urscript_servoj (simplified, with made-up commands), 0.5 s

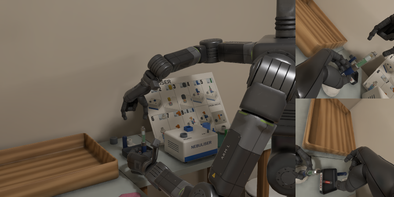R joints 90 34 -94 103 51 -72 53, 530 -107 196, 7 -21 -97, 94 34 0, 38, tips 15 11 125, 15 86 126, 6 43 74, -10 40 66, -21 39 60. L joints 21 21 -52 86 64 3 51, 483 -60 74, 16 -98 -10, -99 -16 0, 14, tips 14 -31 125, 24 -60 126, 6 -60 125, -10 -43 56, -22 -42 51. Torso joints 340. Base. Camera -38 1088 600, 38 -89 -25, -92 -38 -5
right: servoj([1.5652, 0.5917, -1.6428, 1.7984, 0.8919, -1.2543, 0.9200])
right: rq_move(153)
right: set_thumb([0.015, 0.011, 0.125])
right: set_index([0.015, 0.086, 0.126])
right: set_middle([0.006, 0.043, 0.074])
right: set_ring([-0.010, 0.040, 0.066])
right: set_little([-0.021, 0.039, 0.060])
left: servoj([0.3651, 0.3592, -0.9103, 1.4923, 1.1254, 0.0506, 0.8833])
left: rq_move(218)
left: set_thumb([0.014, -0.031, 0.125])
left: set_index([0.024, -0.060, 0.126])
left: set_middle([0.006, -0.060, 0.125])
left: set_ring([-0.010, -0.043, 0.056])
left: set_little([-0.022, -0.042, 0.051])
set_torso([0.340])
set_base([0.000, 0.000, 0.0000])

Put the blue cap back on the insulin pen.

right: servoj([1.5709, 0.6004, -1.7679, 1.6779, 0.7442, -1.0952, 0.6144])
right: rq_move(193)
right: set_thumb([0.015, 0.020, 0.125])
right: set_index([0.015, 0.073, 0.125])
right: set_middle([0.006, 0.043, 0.075])
right: set_ring([-0.009, 0.040, 0.065])
left: servoj([0.3625, 0.3582, -0.9072, 1.4927, 1.1244, 0.0454, 0.8803])
left: rq_move(254)
left: set_thumb([0.017, -0.046, 0.120])
left: set_index([0.023, -0.052, 0.123])
left: set_middle([0.005, -0.054, 0.122])
left: set_ring([-0.011, -0.043, 0.056])
left: set_little([-0.021, -0.041, 0.051])
